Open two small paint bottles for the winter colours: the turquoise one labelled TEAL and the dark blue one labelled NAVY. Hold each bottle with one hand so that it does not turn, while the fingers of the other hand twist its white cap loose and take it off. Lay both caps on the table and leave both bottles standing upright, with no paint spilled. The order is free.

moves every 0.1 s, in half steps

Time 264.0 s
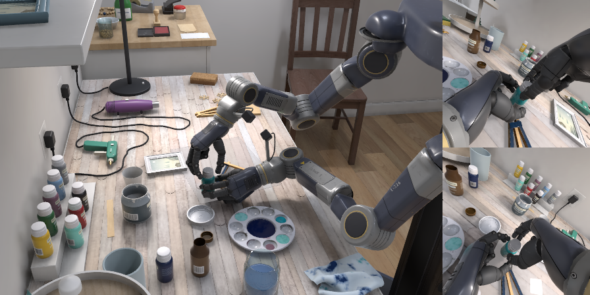C531 R494671500506598484407500463038t516520624i524574626m507573625r490540566l479539559e567657563 L495681499417541537544508589044t515483624i523424626m506424625r490460566l478461559e584663436

Re481454552
Re479450550
Re479444548
Re477438546
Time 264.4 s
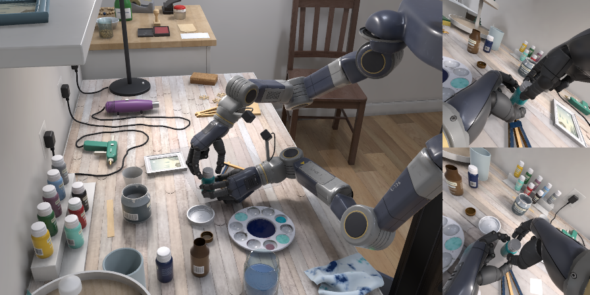C531 R494670500506598484407500463038t516520624i524574626m507573625r490540566l479539559e563646575 L495681499417541537544508589044t515483624i523424626m506424625r490460566l478461559e584663436

Re478434542
Re478430538
Re477424532
Re477422526
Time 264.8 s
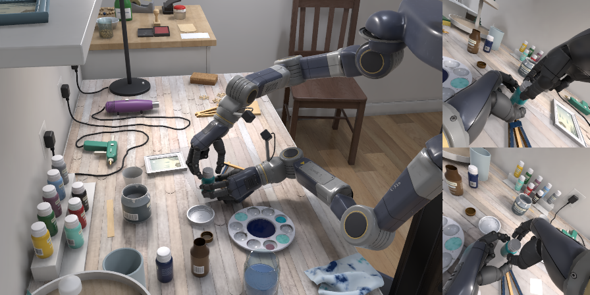C531 R494671500506598484407500463038t516520624i524574626m507573625r490540566l479539559e558630584 L495681499417541537544508589044t515483624i523424626m506424625r490460566l478461559e584663436

Re478420518
Re479420510
Re480416504
Re480412498
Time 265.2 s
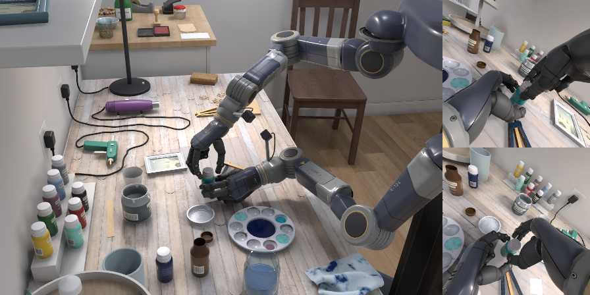C531 R494670500506598484407500463038t516520624i524574626m507573625r490540566l479539559e554612587 L495681499417541537544508589044t515483624i523424626m506424625r490460566l478461559e584663436

Re481416490
R502498498504504500500e482434482 Lt500495500i500506500m500505500
R504498496512514503500e478466474
R505498494520524506500 Li500506500m500505500
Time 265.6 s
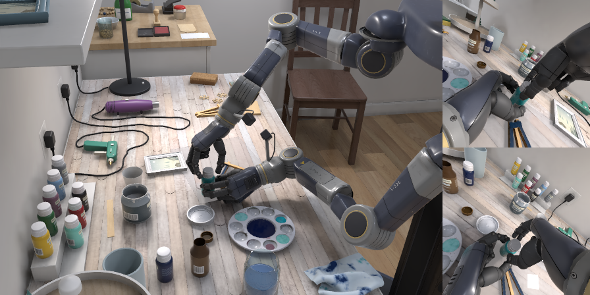C531 R494670500505599487405501468038t516520624i524574626m507573625r490540566l479539559e550598584 L495681499417541537544508589037t515480624i523428626m506427625r490460566l478461559e584662436

R505498494523528506500 Lt500496500i500505499m500505500
R503496494522540504500 Li500502499m500505500
R502496496512568501500e459502430 Lt501485497i499509498m500507498r500500499l500500499
R500498498504594500500 Lt504464487i498519494m499515493r500500497l501499498
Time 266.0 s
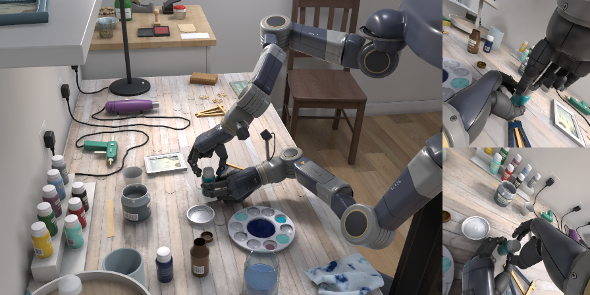C531 R494670500501600500401501511038t516520624i524574626m507573625r490540566l479539559e542597572 L495681499417541537544508589031t515477624i524431625m506432625r490460565l478461559e584662436

R500498498502604502500e459520407 Lt507448472i497528489m499524487l501500497
R504500496502606500500e463512402 Lt507450473m499523488r500500497l501499497
R502498498502606500500e473514403 Lt506451474i496528489m499524489r500500497
R504498498502588500500 Lt505455478i494526491m498522490r500500497l501500498
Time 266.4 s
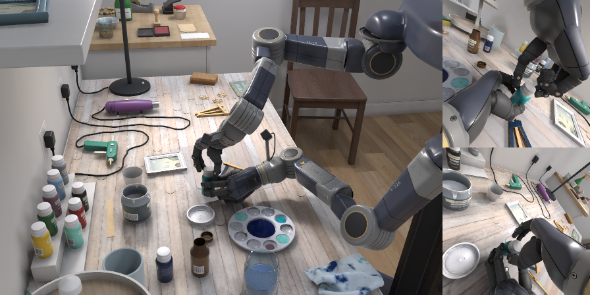C531 R493670500500600500437500578038t516520624i524574626m507573625r490540566l479539559e535601553 L495681499417541537544508589028t515476624i528433625m509432625r490460561l479460556e584663436

R506500499502548500500 Lt505461483i494522493m498519492r500500497l500500498
Lt505468488i494517495m497515494l500500498
R502498500 Lt504476492i498514496m498511496r500499497l500500498
Rt499504500i500494500m500495500 Lt503484496i498510498m498507498l500499498
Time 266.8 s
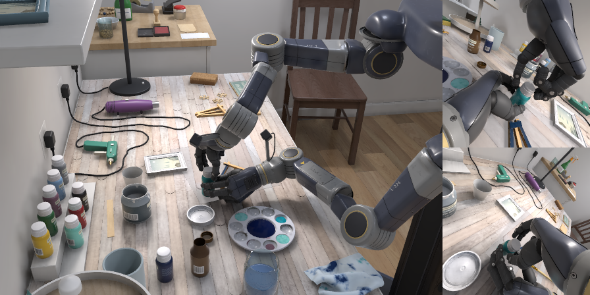C531 R494670500500600501448499585038t516520624i524573626m507573625r490540566l479539559e534603547 L495681499417541537544508589029t515477624i524432626m507432625r490459558l479460553e584662436

Lt502489498i499507498m499504499r500499498l500499498
Rt500504500i500494500m500495500 Lt501492499i499506499m500503500
Rt500504500i500496500m500496500 Lt501489498i499507498m500503499r499499499l500499499
Ri500499500 Lt501482496i499510498m500507498r499498500l500499500
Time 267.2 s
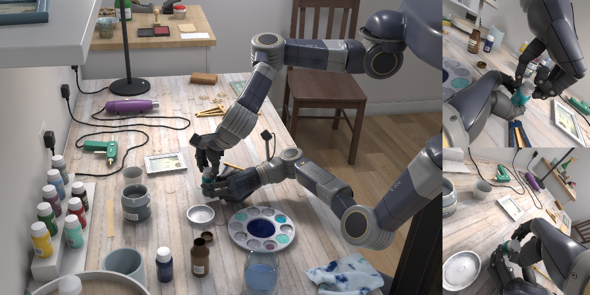C531 R494670500500600501448499585028t515525624i524568626m507568626r490540566l479539559e534603547 L495681499417541537544508589031t516478624i524432626m506432625r490459557l478459551e584663436

Rt500504500m500500499 Lt502473492i498515496m499511496
Rt501514496i499490497m499492497l500501500 Lt503467488i498518494m499514494r500499500
Rt503530489i498481494m499484493r500500497l501501498
R502500500500484500500t505539482i497476491m499479490 Lt503469490i498517495m500513495r500500499
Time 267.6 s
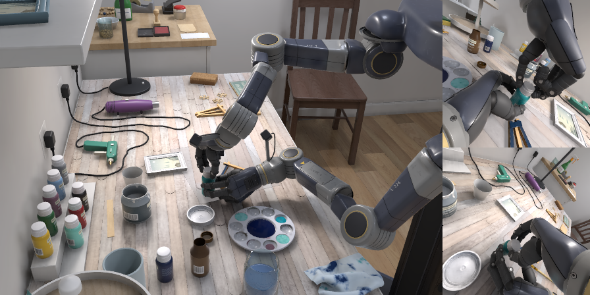C531 R494670500500600501446499584023t515528624i525566625m506566625r490540564l479539558e534603547 L495681499417541537544508589029t516476624i524432626m506432625r490457557l478458552e584663436

R500498500498442500500t505535485i497479493m499481492r500500497l501500497e507478547 Lt502470490l500500499
R500498500498406498500t504533486i496481493r500500497 Lt502473491i498516495m500511495
R502498500500392498500t503529488i496483494m499485494l500500498e527474593 Lt501477493i498514496m500510496
R504498498500390500500t502522492i497487496m500489496r500500497l500500498e535474594 Lt501480494i499512497m500508497
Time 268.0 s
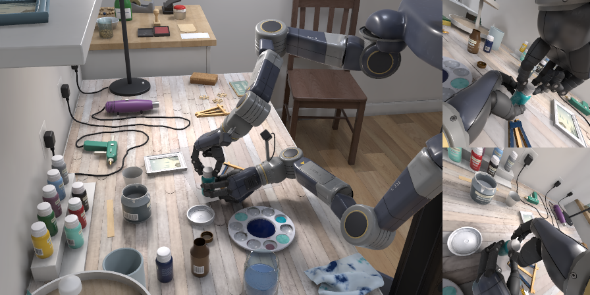C531 R493670500501600501405501531023t515527624i524565625m506565625r490540561l479539555e538598562 L495681499417541537544508590030t516477624i524432626m506432625r490457556l478458551e584662436

R504500498498390500500t501516496i498490498m500492498l500500498 Lt500481495m500507498
R504500498498398500500t500511497i499493498m500495498r500501497l500501498e542486579
R504500496498414500500t500508498i499494498m500496499l500501498e533474552 Lt501479494i498513497m499508497
R502500496498426500500t500506499i499495499m501498500r500501498l500501498e522472526 Lt501478494m499509497
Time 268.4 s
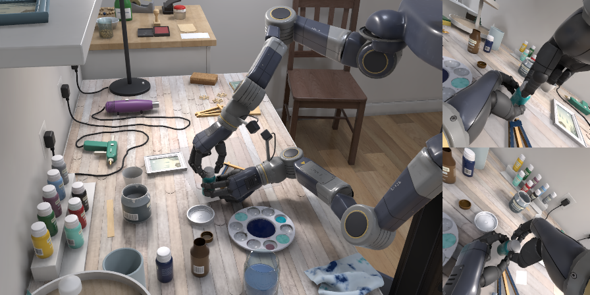C531 R494670500500600501408501461024t515526624i524565625m506565625r490541558l479540553e546593578 L495681499417541537544508589030t516477624i524432626m506432625r490457556l478458551e584663436

R502500498498432498500t500508498m501497499r500501499l500501499 Lt501475493i498514496m499510496
R502500498500436500500t501516496i499491498m500493498r500502499 Lt502472491i498516495m500512495
R502500500500440500500t501524493i498487496m500489496 Lm500512496
R500500498500442500500t501523493m500490496
